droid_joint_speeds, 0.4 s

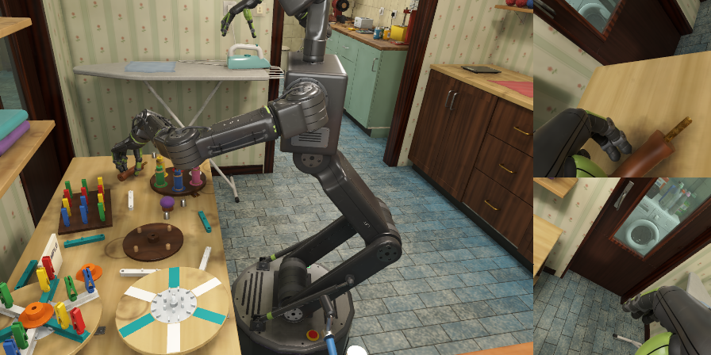R joints 45 111 4 114 114 -92 24, 287 -401 1207, 0 0 -100, 100 0 0, 96, tips 15 -12 123, 21 106 124, 4 106 125, -13 107 122, -28 104 102. L joints 71 16 -84 74 43 -60 41, 607 20 804, 5 13 -99, -92 40 1, 40, tips 15 -19 124, 24 -74 125, 6 -75 125, -10 -40 66, -21 -39 59. Torso joints 371. Base. Camera 106 1141 1437, 2 -87 -49, -100 -6 5

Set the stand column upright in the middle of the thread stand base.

[-0.01, 0.00, 0.01, 0.00, 0.00, 0.00, 0.00, 0.00, 0.000, 0.000, 0.000, 0.000, 0.000, 0.000, 0.000, 0.000, 0.000, 0.000, 0.000, 0.000, 0.000, 0.000, 0.000, 0.10, -0.40, -0.31, -0.13, -0.42, -0.49, 0.26, 0.58, 0.000, 0.000, 0.000, 0.000, 0.000, 0.000, 0.000, 0.000, 0.000, 0.000, 0.000, 0.000, 0.000, 0.000, 0.000, -0.001, 0.000, 0.000, 0.000]
